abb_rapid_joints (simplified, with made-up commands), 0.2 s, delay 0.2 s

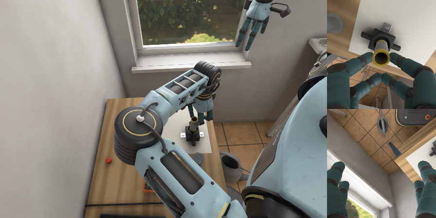R joints 21 107 -1 116 -66 101 115, 349 -398 1114, 0 0 -100, 0 100 0, 112, tips 19 -66 131, 19 66 131, -19 66 131, -19 -66 131. L joints 97 -1 -102 93 -84 77 64, 361 -98 922, 0 0 -100, 88 -48 0, 21, tips 19 18 131, 19 -19 131, -19 -6 127, -19 6 127. Torso joints 694. Base. Camera 164 316 1555, 41 -45 -79, -78 -63 -4
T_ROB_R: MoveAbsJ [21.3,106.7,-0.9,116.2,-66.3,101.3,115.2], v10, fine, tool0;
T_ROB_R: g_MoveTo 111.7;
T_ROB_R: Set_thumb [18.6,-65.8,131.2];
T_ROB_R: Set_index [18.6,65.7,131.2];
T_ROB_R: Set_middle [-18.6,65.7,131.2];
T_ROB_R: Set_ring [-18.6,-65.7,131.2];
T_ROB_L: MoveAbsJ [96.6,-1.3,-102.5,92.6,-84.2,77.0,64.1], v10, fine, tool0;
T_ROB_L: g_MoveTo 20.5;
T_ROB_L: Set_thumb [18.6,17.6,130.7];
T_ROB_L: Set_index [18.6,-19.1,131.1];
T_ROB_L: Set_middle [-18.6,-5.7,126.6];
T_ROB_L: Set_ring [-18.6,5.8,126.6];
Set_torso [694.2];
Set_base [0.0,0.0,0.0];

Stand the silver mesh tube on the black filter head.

T_ROB_L: MoveAbsJ [95.4,-1.5,-103.8,92.5,-85.4,75.7,64.4], v40, fine, tool0;
T_ROB_L: g_MoveTo 6.0;
T_ROB_L: Set_thumb [18.6,2.4,125.3];
T_ROB_L: Set_index [18.6,5.4,120.6];
T_ROB_L: Set_middle [-18.6,3.9,121.8];
T_ROB_L: Set_ring [-18.6,-3.9,121.8];
Set_base [-0.1,0.0,0.0];
